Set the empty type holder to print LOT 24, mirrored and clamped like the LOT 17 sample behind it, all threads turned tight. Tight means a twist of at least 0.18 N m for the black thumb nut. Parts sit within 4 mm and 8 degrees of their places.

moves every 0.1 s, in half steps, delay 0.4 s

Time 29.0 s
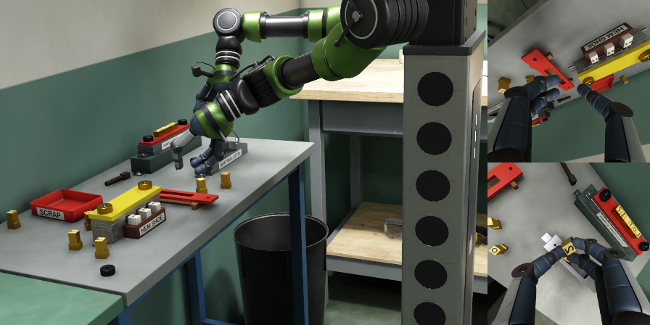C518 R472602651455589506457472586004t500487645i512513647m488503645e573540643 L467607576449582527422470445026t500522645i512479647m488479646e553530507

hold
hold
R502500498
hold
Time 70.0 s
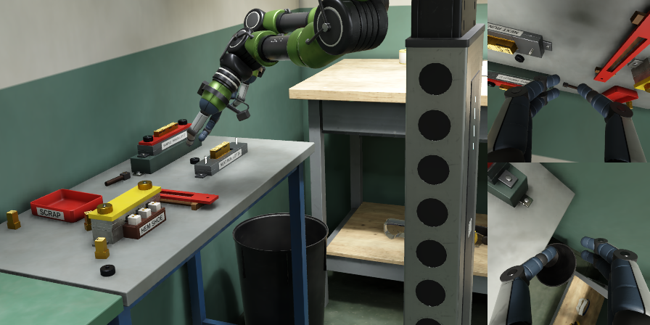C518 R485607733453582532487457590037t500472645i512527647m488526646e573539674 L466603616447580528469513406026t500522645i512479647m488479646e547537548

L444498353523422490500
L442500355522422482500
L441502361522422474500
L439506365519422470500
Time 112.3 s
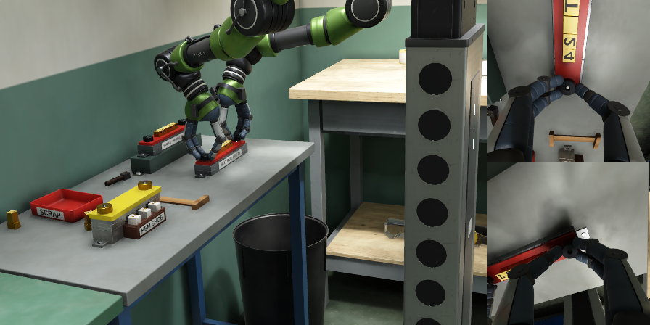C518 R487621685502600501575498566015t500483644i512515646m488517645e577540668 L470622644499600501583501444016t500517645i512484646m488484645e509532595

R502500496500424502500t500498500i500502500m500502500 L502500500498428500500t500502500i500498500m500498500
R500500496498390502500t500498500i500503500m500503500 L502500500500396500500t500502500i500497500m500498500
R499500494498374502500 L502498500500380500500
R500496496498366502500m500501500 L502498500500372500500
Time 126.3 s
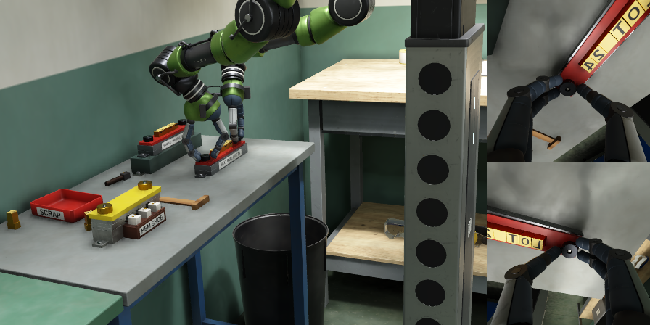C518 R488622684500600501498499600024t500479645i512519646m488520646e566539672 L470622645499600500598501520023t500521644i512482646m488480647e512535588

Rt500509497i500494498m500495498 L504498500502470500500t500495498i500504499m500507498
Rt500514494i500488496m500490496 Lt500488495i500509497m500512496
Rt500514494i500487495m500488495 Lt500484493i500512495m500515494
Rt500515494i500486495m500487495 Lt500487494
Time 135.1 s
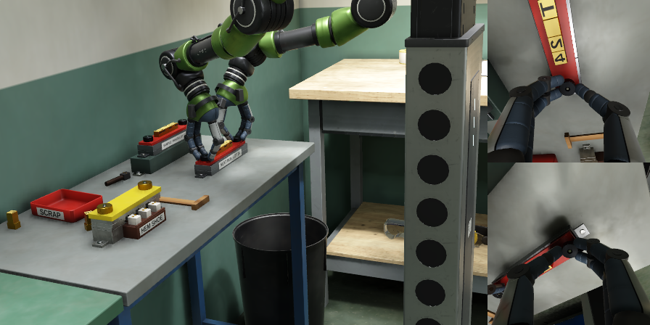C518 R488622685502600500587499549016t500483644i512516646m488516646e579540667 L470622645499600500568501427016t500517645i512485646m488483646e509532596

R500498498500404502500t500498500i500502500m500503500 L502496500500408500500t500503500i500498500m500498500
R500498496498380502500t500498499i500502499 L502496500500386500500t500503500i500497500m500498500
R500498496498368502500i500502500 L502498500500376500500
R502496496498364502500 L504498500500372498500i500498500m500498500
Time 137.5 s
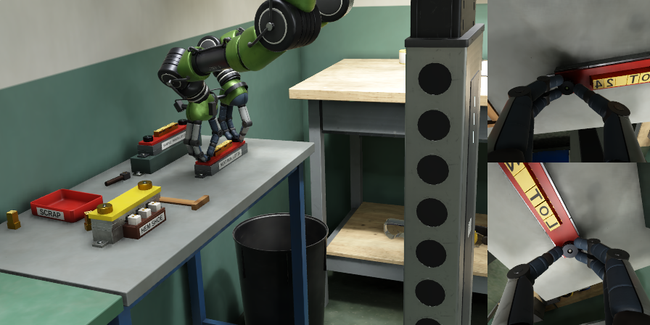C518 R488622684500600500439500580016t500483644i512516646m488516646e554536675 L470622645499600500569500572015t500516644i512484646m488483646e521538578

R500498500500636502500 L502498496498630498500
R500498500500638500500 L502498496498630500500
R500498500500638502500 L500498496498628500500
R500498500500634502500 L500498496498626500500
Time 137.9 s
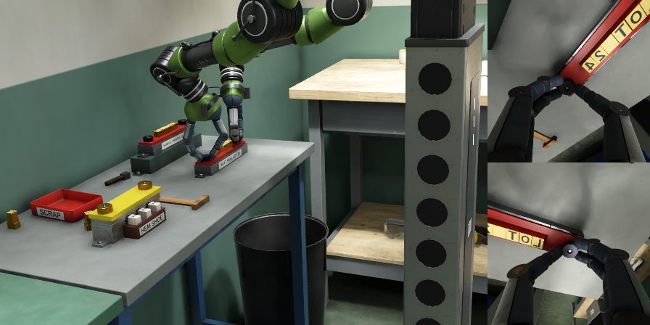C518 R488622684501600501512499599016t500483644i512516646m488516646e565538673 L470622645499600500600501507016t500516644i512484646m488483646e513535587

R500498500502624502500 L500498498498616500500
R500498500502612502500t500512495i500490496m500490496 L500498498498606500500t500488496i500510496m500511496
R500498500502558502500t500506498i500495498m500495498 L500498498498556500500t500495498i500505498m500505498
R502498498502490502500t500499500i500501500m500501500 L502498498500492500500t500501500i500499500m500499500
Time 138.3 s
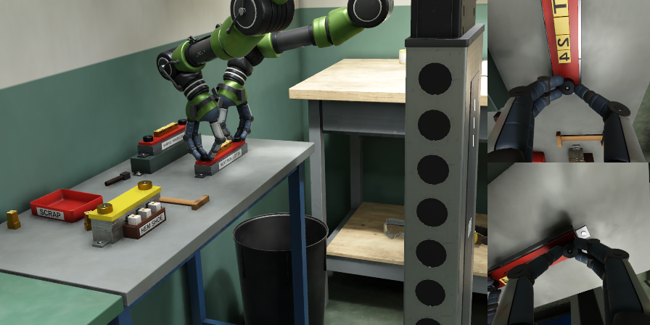C518 R488622684502600500580499560016t500483644i512516646m488516646e577540668 L470622644499600501577501436016t500516644i512484646m488483646e509532595

R502498498500432502500t500498500i500502500m500502500 L502498500500436500500t500502500i500498500m500498500
R502498498500394502500t500498500i500502500m500502500 L502498500502400500500t500502500i500498500m500498500
R500498496498374502500 L502498500500382500500
R500496496498366502500m500501500 L502498500500374500500i500499500
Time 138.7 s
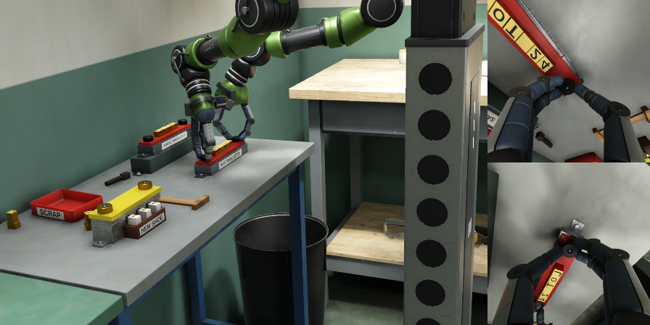C518 R487622685501600500599499512017t500483644i512517646m488517646e584540666 L470622644500600500537500407017t500517644i512483646m488483646e511532597

R500496496498364502500 L502498500500372498500
R502496498498362500500 L504498500502370498500
R504498498498362500500t500501500 L502498500502370500500
R504498498498362500500t500499500i500502500m500502500 L502498500502370500500
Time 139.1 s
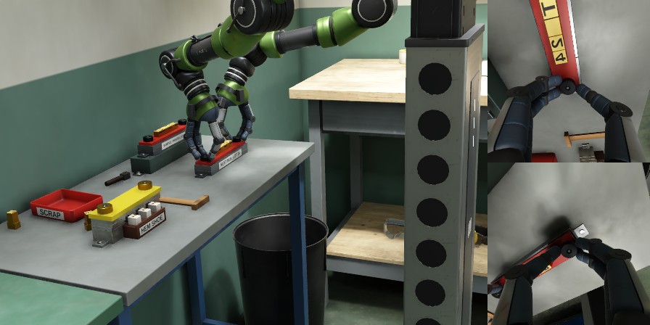C518 R488622684501600500576499565022t500480644i512519646m488519646e580540667 L470622645499600500581501441021t500520644i512481646m488480646e509532596

R504498498498364498500t500502501i500497500m500496500 L502498500502370500500t500498501i500504500m500504500
R504498500500364498500i500497501m500496501 L502500500502370498500t500501501i500501500m500501500
R504496500500374498500t500503501 L502500500502380498500t500496499i500505499m500505499
R504496498500412498500t500502499i500499499m500499499 L504498500502416498500t500489496i500508497m500510497
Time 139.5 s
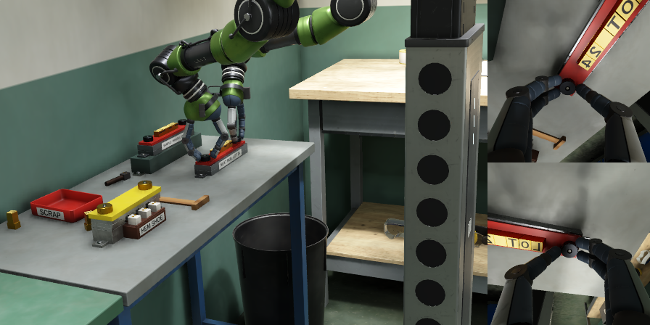C518 R488622684500600501506499600022t500480644i512519646m488519646e568539672 L470622645499600500599501513022t500520644i512481646m488480646e511534589

Rt500508496i500494497m500495497 L504498500t500486494i500511496m500513495
Rt500514494i500489495m500490495
R502498500t500514494i500487495m500488495 Lt500488496i500512496m500514495
Rm500488496
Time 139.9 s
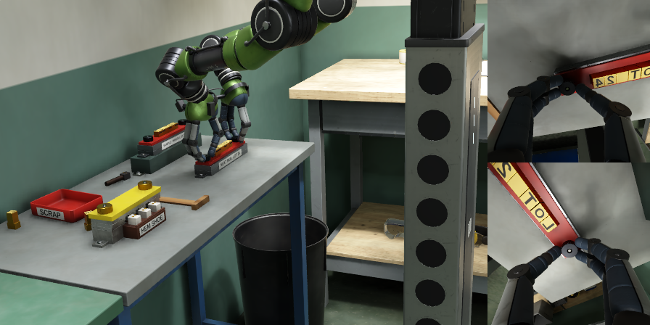C518 R488622684500600500435499576020t500481646i512518647m488517647e556536674 L470622645500600500565500576018t500518644i512484646m488482647e519538580

R502496500500500500500m500488496
R500496500500528500500 L504498498498528502500
R500498498500570500500 L506500497498568502500
R500498498500608500500 L506500497498604502500
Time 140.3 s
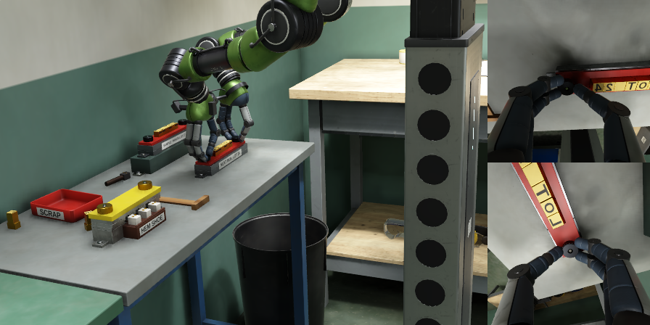C518 R488622684500600500426500568016t500483644i512517646m488516646e553535674 L469622646500600501556499583015t500516643i512484646m488482646e522539577

R498496498500628500500 L506498495498624500500
R498496500500634502500 L504498496498630498500t500493497i500508497m500509497
R498496498500636502500 L504498496498630498500
R500496498500638502500 L501498494498628498500
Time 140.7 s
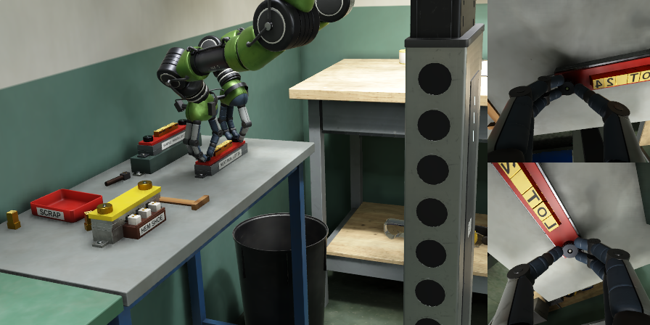C518 R488622684500600500443500582016t500483644i512516646m488516646e555536674 L470622645499600500572500569015t500516644i512485646m488483646e521538579

R500496500500638502500 L501498494500628498500
R500496500500636502500 L501498494500630498500
R500496500500636502500 L502498496498630500500t500491497m500509497
R500496500500630502500 L500498496498624500500t500489496i500509496m500510496
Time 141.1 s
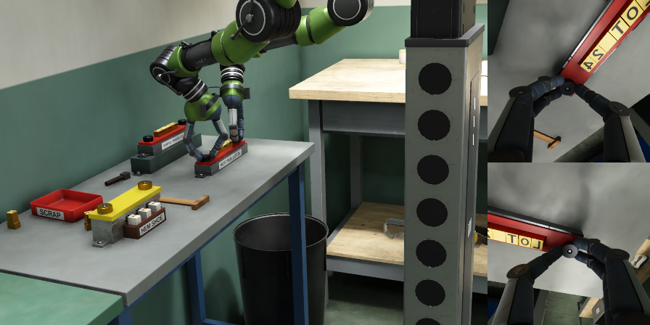C518 R488622684501600501518499598016t500483644i512516645m488516646e566539672 L470622645499600500600501501016t500517644i512485646m488483646e512535588

R500498500500620502500 L500498496498614500500t500488496i500511496m500512496
R500498500502600502500t500511496i500492497m500491497 L500498496498596500500t500490497i500509497m500509497
R500496500502538502500t500504499i500497499m500497499 L500498496500536500500t500497499i500503499m500503499
R500496498502472502500t500499500i500501500m500501500 L500498498500474502500t500501500i500499500m500499500
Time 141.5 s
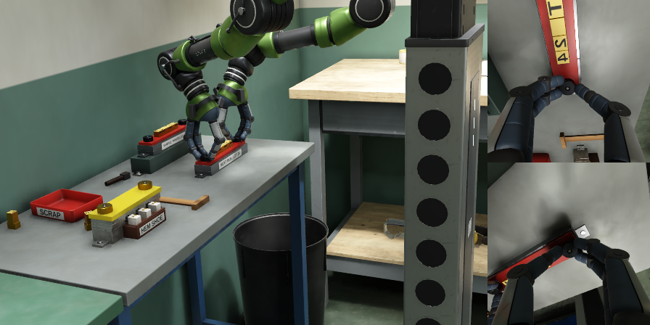C518 R488622684502600500583499556016t500483644i512516645m488516646e578540668 L470622645500600501573501432016t500517644i512485646m488483646e509532595

R500496498500418502500t500498500i500502500m500502500 L500498500500422502500t500503500i500498500m500498500
R500498496500388500500t500498500i500502500m500502500 L500498500500392500500t500503500i500498500
R500498496498372500500 L502498500500376500500
R502498496498364502500 L502498500502372500500
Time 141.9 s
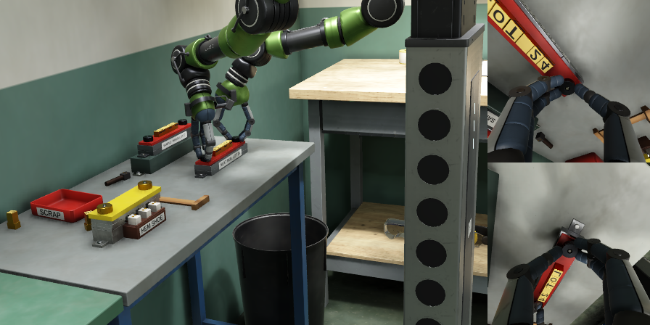C518 R488622685501600500599499514018t500482644i512517646m488516646e584540666 L470622644500600500538500408017t500517644i512484646m488482647e511532597

R502496496498362502500i500501500m500501500 L504498500502370500500
R504496496498362500500t500501500m500502500 L504498500502370498500
R504496498498364498500 L504498500502370498500
R504498498498364498500t500499500i500501500 L502498500502370498500i500498500m500498500
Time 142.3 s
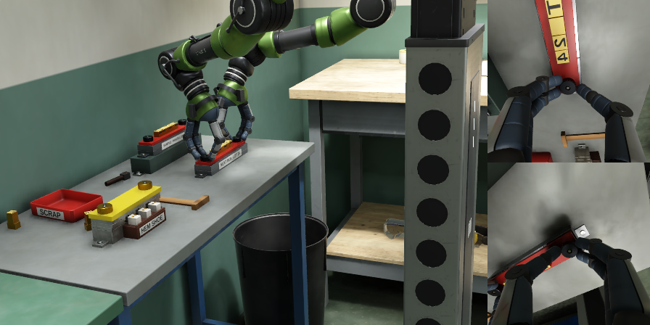C518 R488622685501600501572498569022t500480645i512519646m488519646e579540668 L470622645499600500584501446022t500520644i512482646m488481646e509532596

R504498500498362498500t500503501i500497501m500496500 L502500500502370498500t500498501i500503500m500504500
R504498500498362498500 L502498500502370500500
R504498500498384498500t500500501i500496500m500496500 L502498500502390500500t500498501
R504498498500426498500t500503499i500499499m500499499 L502498500502428500500t500501500i500499500m500501499
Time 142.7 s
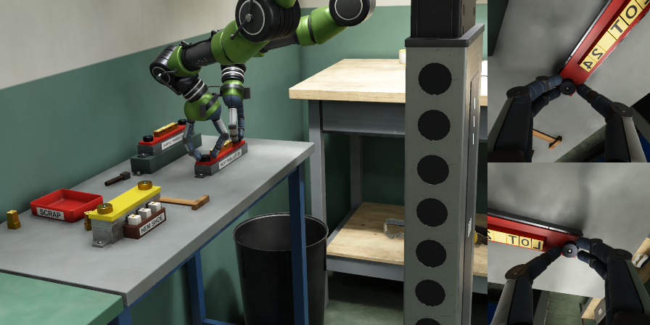C518 R488622684500600501500499600023t500480645i512519646m488520646e567539672 L470622645499600500598501518022t500520644i512482646m488480647e512535588

Rt500509496i500495498m500495498 Lt500495498i500503499m500506498
Rt500515493i500489495m500490496 Lt500489496i500509497m500511496
Rt500514494i500488496m500488496 Lt500485494i500513496m500514495
Rt500512495 L504498500m500514495
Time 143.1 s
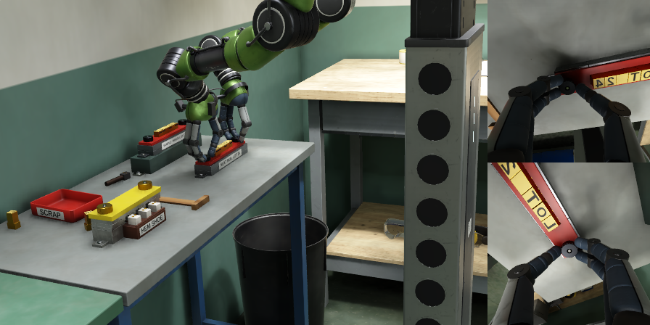C518 R488622684500600500433500574020t500480646i512517647m488517647e555536674 L470622645500600500563500578020t500519645i512483646m488481647e520538579

R502496500500504500500t500509497i500491497m500491497 L504498500500506500500t500487495i500512496m500515495
R500496500500540500500 L504498498498540500500
R500498500500582500500 L504500498498580500500i500512495
R500498498500616500500i500492498 L504500498498612500500
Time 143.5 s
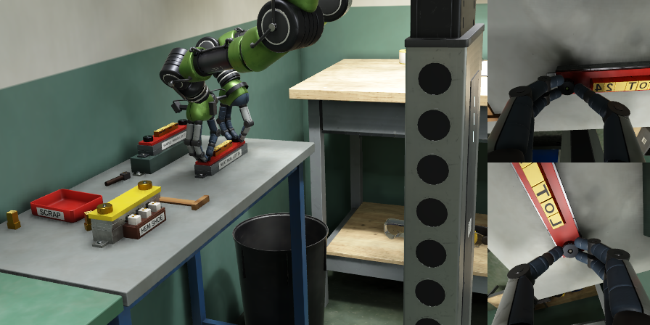C518 R488622684500600500426500567016t500483644i512517646m488517646e553535674 L469622645500600501556500583015t500516644i512485646m488482646e522539577

R500498498500632500500 L506498495500624500500
R500498498500636500500t500511496i500492497 L504498496500628500500
R500498500500638502500t500512495i500490496m500490496 L504498496500628498500
R500496500500636502500t500514495i500489496m500489496 L502498496498630498500
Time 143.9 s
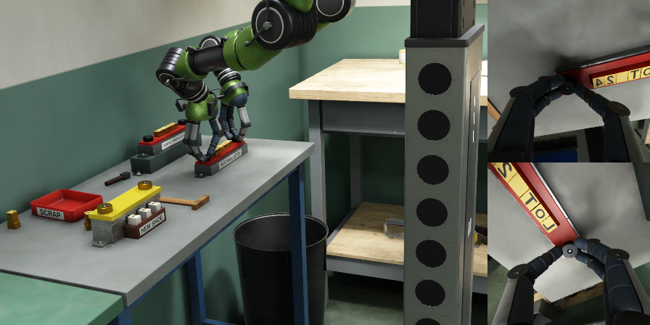C518 R488622684500600500448500585017t500483645i512516646m488516646e555536674 L470622645499600500576501565015t500516644i512485646m488483647e520538579

R500496500500636502500t500515494m500488496 L502498496498630498500
R500496500500638502500 L502498496498630500500
R500498500500636502500 L500498496498628500500
R500498500500628502500 L500498496498620500500
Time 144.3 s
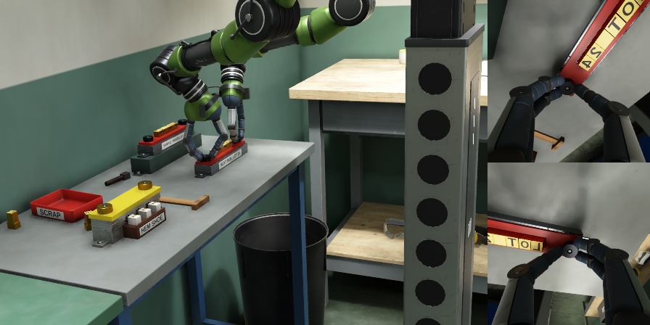C518 R488622684501600501524499597016t500483644i512516646m488516646e567539672 L470622645499600501600501496015t500516644i512485646m488483647e512535588

R500498500502618502500 L500498496498612500500
R500496500502584504500t500509497i500494498m500493498 L500498496500580500500t500492497i500507498m500508497
R500496498502518504500t500502500i500499500m500499500 L500498498500518500500t500499500i500501500m500502500
R502496498500454502500t500499500i500501500m500501500 L500498498500456500500t500501500i500499500m500499500
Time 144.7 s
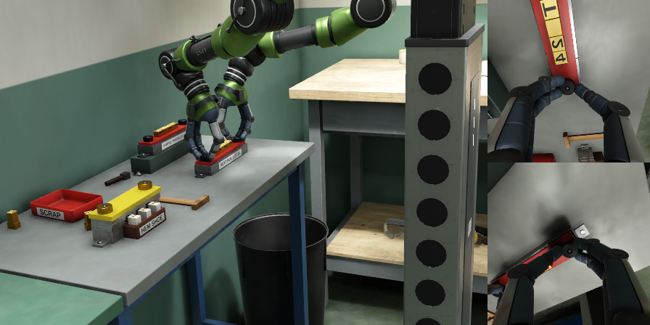C518 R488622685502600500586499551016t500483644i512516646m488516646e579540667 L470622645500600500570501428015t500516644i512485646m488483647e509532596

R500498496500406500500t500498500i500502500m500502500 L502498500500412500500t500502500i500498500m500498500
R500498496500382500500t500498499i500502499m500503499 L502498500500388500500t500503500i500497500m500497500
R500498496500370502500 L502498500500376500500
R502496496498364502500 L502498500500370500500m500499500
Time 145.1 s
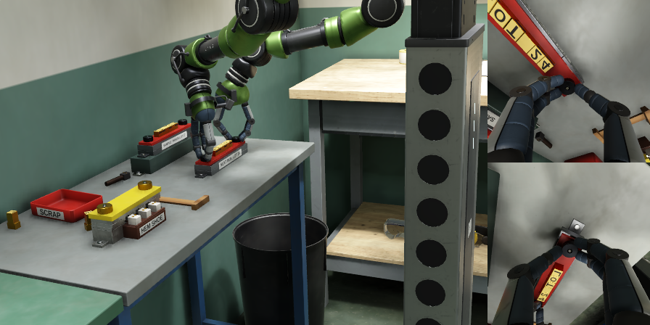C518 R488622685501600500599499516018t500482645i512517646m488517647e584540666 L470622644500600500540500408017t500517644i512484646m488482647e511532597

R502496496498362502500t500499500i500502500m500502500 L504498500502370500500
R502496498498362500500t500499501i500502501 L504498500502370498500
R504498500498362500500i500502501m500502501 L502498500502370498500i500498499m500499499
R504498500498364498500i500500501m500500501 L502498500502370498500t500501501i500502500m500503499
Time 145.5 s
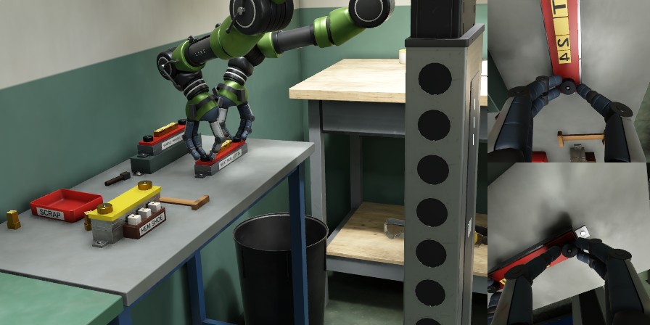C518 R488622684501600501568499573023t500479644i512519646m488519646e578540668 L470622645499600500587501450023t500521644i512481647m488479647e509532595

R504498498498364498500t500504500i500496500m500497500 L502500500500370500500t500497501i500504500m500505500
R504498498500364498500i500495500m500496500 L502500500500372500500t500497501
R504498498500394498500t500504500m500495500 L502498500502400500500t500496500m500499500
R504496500500438498500t500501500i500499500m500499500 L504498498502442500500t500498499m500503498
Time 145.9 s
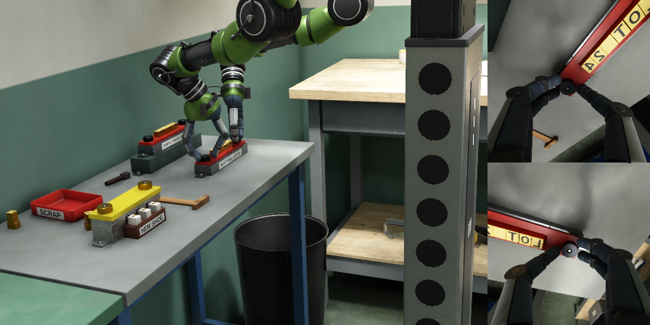C518 R488622684499600501494499600026t500478645i512521646m488521646e566539672 L470622645499600500597501524024t500521644i512481646m488479647e512535587

R502498500t500507497i500494497m500496498 L504498500502476500500t500492497i500506498m500509497
R502498500t500513494i500489495m500491496 Lt500487494i500511496m500514495
Rt500515494i500487495m500489496 Lt500486494i500513495m500515495
Lt500486494i500514495m500515495
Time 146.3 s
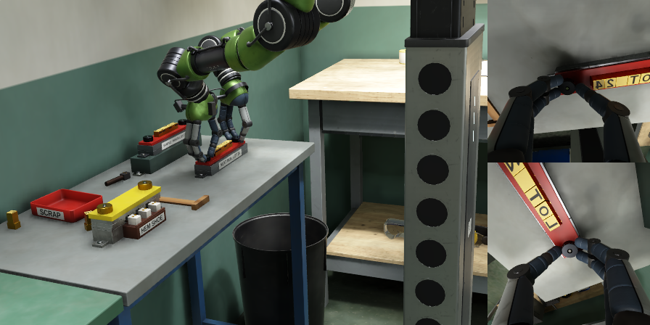C518 R488622684500600500430500572020t500481645i512518647m488518647e555536674 L470622645500600500561500579020t500519646i512483647m488480647e521538579

R502498500500514500500i500487495m500489496 L504498498500514500500t500487495
R500498500500554500500 L504500498498552502500m500515495
R500498500500594500500 L504500498498592502500
R500498498500622500500 L504500498498618500500
